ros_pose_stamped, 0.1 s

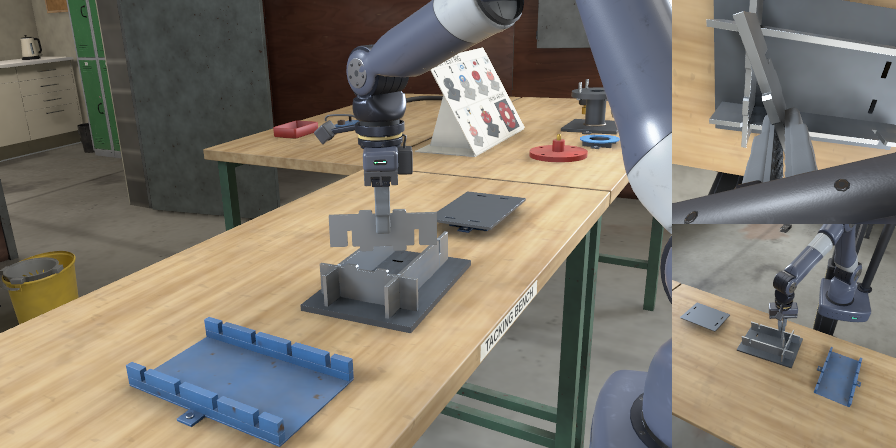R 466 -281 123, 0 1 -100, 25 -97 -1, 6. Base. Camera 224 605 440, 32 -89 -32, -95 -32 -6
pose: {position: {x: 0.4658, y: -0.2806, z: 0.1225}, orientation: {x: -0.992, y: -0.124, z: 0.000, w: 0.004}}
gripper: {position: 0.0058}
base: {forward: 0.0000, left: 0.0000, turn_left: 0.000}

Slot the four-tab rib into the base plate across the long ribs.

pose: {position: {x: 0.4613, y: -0.3223, z: 0.1205}, orientation: {x: -0.999, y: -0.051, z: 0.002, w: 0.003}}
gripper: {position: 0.0000}
base: {forward: 0.0000, left: 0.0001, turn_left: 0.000}
